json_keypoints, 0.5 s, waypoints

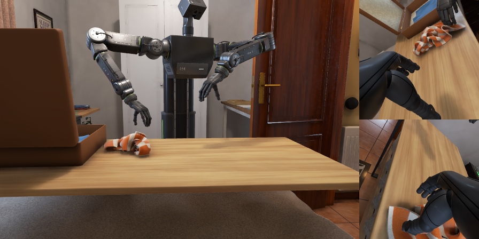R 268 -334 885, -1 -2 -100, 66 75 -2, 56, tips 13 5 105, 18 74 105, 3 74 105, -10 74 102, -23 75 92. L 449 -60 1012, 0 0 -100, -11 99 0, 81, tips 13 10 103, 17 -85 105, 3 -90 105, -11 -91 102, -23 -86 87. Base. Camera 1439 -585 1090, -92 35 -15, 36 93 0
{"right": {"points": [269.4, -332.4, 1005.2, 243.3, -363.0, 886.0, 293.1, -305.8, 884.5], "thumb": [12.8, 5.3, 104.7], "index": [17.5, 73.8, 105.2], "middle": [3.5, 73.7, 105.4], "ring": [-10.2, 73.6, 102.3], "little": [-23.0, 74.6, 91.7]}, "left": {"points": [449.1, -59.5, 1132.5, 442.8, -9.5, 1012.5, 454.2, -109.5, 1012.5], "thumb": [12.6, 10.3, 103.3], "index": [17.2, -85.4, 105.4], "middle": [3.1, -89.5, 105.3], "ring": [-10.8, -90.5, 102.4], "little": [-23.0, -85.9, 86.8]}, "base": [0.0, 0.0, 0.000]}

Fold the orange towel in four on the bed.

{"right": {"points": [275.5, -328.3, 934.4, 256.4, -357.0, 815.1, 291.7, -303.6, 813.8], "thumb": [13.0, 11.2, 104.7], "index": [17.5, 67.7, 105.3], "middle": [3.5, 67.9, 105.2], "ring": [-10.2, 67.8, 102.3], "little": [-23.0, 69.6, 91.7]}, "left": {"points": [449.0, -59.2, 1131.2, 442.7, -9.3, 1011.2, 454.1, -109.2, 1011.1], "thumb": [12.7, 9.6, 103.6], "index": [17.4, -89.2, 103.9], "ring": [-10.8, -90.0, 102.5], "little": [-23.3, -87.9, 86.4]}, "base": [-0.1, 0.1, 0.000]}
